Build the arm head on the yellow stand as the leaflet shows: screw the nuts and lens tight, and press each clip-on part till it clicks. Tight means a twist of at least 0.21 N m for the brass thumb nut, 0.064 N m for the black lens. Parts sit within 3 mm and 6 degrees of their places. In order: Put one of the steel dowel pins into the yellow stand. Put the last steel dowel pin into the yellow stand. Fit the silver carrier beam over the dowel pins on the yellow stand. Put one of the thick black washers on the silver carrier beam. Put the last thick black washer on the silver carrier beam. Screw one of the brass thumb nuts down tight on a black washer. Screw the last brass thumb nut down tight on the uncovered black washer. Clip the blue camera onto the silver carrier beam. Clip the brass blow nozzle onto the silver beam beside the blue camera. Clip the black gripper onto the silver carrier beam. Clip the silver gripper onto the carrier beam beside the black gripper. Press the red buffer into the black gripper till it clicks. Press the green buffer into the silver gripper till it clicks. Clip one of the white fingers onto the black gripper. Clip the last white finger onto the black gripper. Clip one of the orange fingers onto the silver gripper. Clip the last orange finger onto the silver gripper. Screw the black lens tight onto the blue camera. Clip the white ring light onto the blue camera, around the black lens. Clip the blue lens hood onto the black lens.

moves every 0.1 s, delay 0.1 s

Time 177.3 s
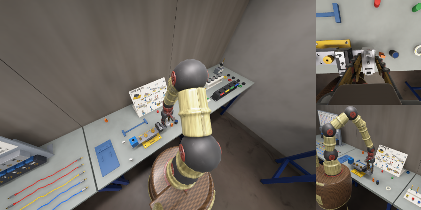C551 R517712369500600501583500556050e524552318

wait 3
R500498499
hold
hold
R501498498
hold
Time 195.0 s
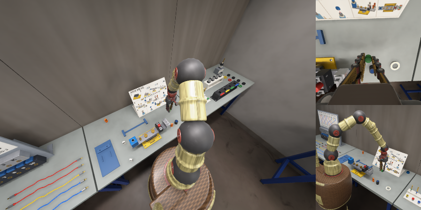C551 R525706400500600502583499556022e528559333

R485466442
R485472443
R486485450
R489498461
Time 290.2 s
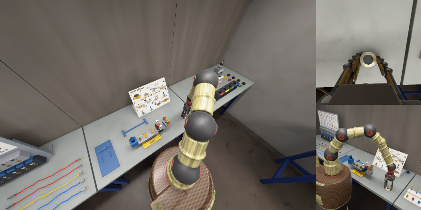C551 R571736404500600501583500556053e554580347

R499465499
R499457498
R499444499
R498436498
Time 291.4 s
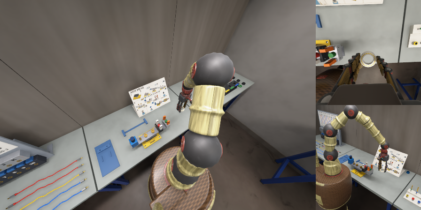C551 R545687387501600502583498556053e534544311

R443497461
R443497460
R443496461
R442497461
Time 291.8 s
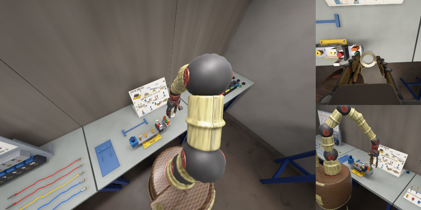C551 R524686374501600502583498556053e528541301

R442497461
R443497461
R443497461
R443497461
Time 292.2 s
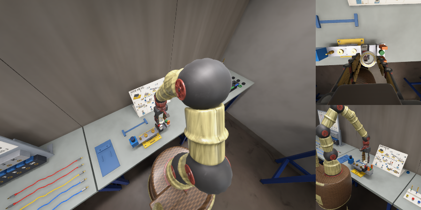C551 R497685356501600502583498556053e521538289

R444497462
R444497462
R443497462
R444498463
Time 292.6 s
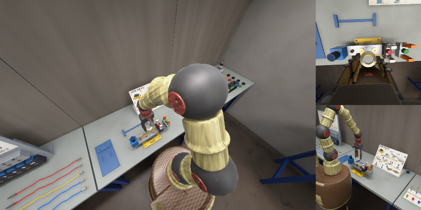C551 R474684340501600502583498556053e516537285

R447500465
R454503468
R467507477
R482509486
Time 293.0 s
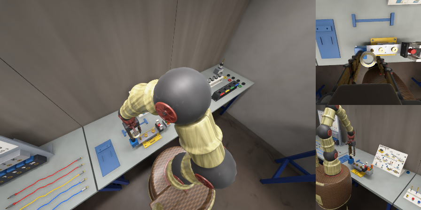C551 R454685328501600502583498556053e510538284

R493506493
hold
hold
hold
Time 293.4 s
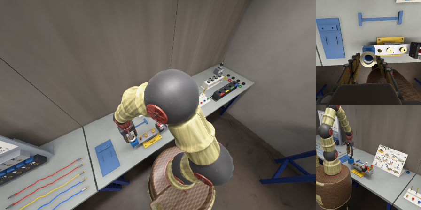C551 R449688324499600500583500556053e506539285

hold
hold
R502499501
hold
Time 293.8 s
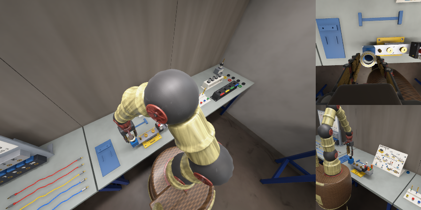C551 R449688324499600500583500556053e506539285

hold
hold
hold
R502499500
R502501500
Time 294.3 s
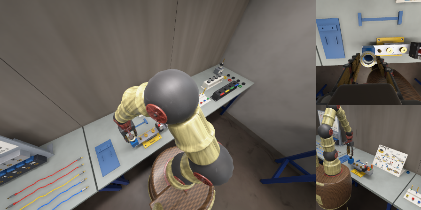C551 R449688324499600501583500556053e506540285

R502503500
R502504500
R502504500
R502504499
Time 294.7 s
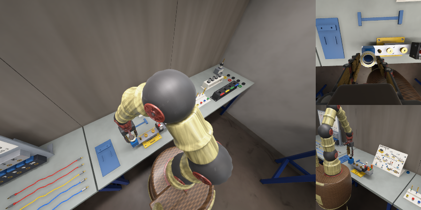C551 R450690324500600500583500556053e505540286

R501503499
R501503499
R501504500
R502505500
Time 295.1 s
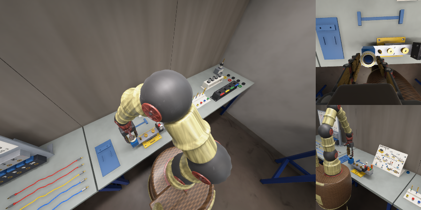C551 R449692324500600501583500556053e504541287

R502504500
R502503499
R501503499
R501504500
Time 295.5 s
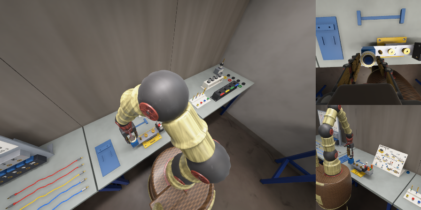C551 R450695324499600501583500556053e502542288

R501504500
R502504499
R502504499
R502504499
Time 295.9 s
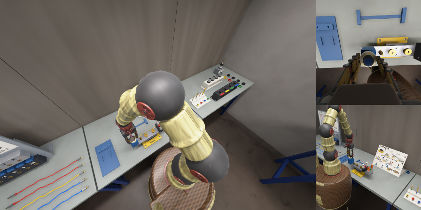C551 R450697324500600500583500556053e500543289

R501504500
R501503500
R501504499
R501505499
